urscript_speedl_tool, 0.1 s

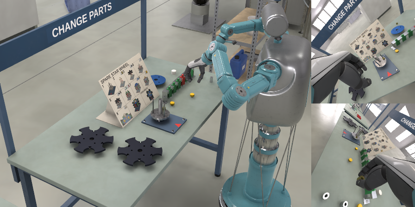R 373 1165 2319, 0 100 0, -89 0 -45, 11, tips 15 33 124, 20 58 126, 4 60 125. L 210 1003 1797, 0 100 0, 93 0 -37, 27, tips 15 -25 124, 22 -67 125, 4 -68 125. Base. Camera 1348, 1 54 84, 100 -1 0

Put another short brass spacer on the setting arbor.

speedl(in_tool([0.000, 0.000, 0.000, 0.00, 0.00, 0.00]), a=5) # right
rq_move(255) # right
set_thumb([0.000, 0.000, 0.000]) # right
set_index([0.000, 0.000, 0.000]) # right
set_middle([0.000, 0.000, 0.000]) # right
speedl(in_tool([0.000, 0.000, 0.000, 0.00, 0.00, 0.00]), a=5) # left
rq_move(182) # left
set_thumb([0.000, 0.000, 0.000]) # left
set_index([0.000, 0.000, 0.000]) # left
set_middle([0.000, 0.000, 0.000]) # left
set_base([0.108, -0.005, 0.52])
